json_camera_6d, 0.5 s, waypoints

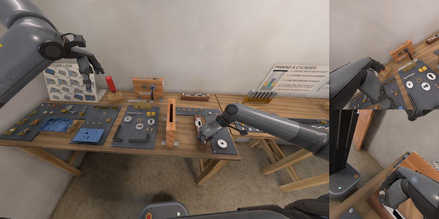R 220 174 605, -3 73 68, -98 12 -16, 8, tips 17 32 123, 24 57 125, 6 55 125, -13 42 60. L -284 -128 443, 0 70 71, 7 71 -70, 96, tips 17 13 122, 29 -106 123, 6 -107 125, -18 -107 121. Base. Camera 613, 0 -70 -71
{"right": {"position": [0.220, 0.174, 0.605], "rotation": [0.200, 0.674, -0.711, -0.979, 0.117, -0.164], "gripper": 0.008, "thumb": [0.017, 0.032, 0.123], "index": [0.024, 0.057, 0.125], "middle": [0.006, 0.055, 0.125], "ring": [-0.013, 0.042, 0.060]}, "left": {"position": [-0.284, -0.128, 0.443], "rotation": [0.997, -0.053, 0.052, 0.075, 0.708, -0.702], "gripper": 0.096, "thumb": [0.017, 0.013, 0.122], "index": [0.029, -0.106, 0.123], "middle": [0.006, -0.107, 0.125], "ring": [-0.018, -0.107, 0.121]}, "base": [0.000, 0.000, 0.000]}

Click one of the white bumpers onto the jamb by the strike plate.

{"right": {"position": [0.219, 0.177, 0.607], "rotation": [0.198, 0.675, -0.711, -0.980, 0.115, -0.164], "gripper": 0.000, "thumb": [0.017, 0.037, 0.122], "index": [0.024, 0.053, 0.124], "middle": [0.006, 0.054, 0.124], "ring": [-0.013, 0.042, 0.060]}, "left": {"position": [-0.284, -0.128, 0.442], "rotation": [0.997, -0.053, 0.052, 0.075, 0.708, -0.702], "gripper": 0.096, "thumb": [0.017, 0.013, 0.122], "index": [0.029, -0.106, 0.123], "middle": [0.006, -0.107, 0.125], "ring": [-0.018, -0.107, 0.121]}, "base": [0.000, 0.000, 0.000]}
